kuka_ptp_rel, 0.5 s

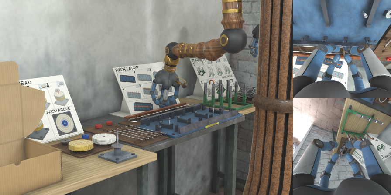R joints 9 -10 7 127 1 -98 -4, 501 -377 1128, 31 -10 -95, 93 -19 32, 44, tips 0 -32 179, 31 0 178, 0 31 178, -31 0 178. L joints 0 -14 2 100 -1 -68 -29, 513 265 913, 31 3 -95, -85 46 -26, 25, tips 0 22 179, 23 0 179, 0 -23 179, -23 0 179. Torso joints 718. Base. Camera -1326 1398 1353, 85 -48 -19, -49 -87 0

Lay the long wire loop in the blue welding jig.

R: PTP_REL {A1 0.02, A2 -0.10, A3 0.02, A4 0.12, A5 0.04, A6 0.01, A7 -0.02}
R: GRIP(43.5)
L: PTP_REL {A1 -3.68, A2 11.00, A3 -6.09, A4 -11.19, A5 -6.62, A6 1.03, A7 11.41}
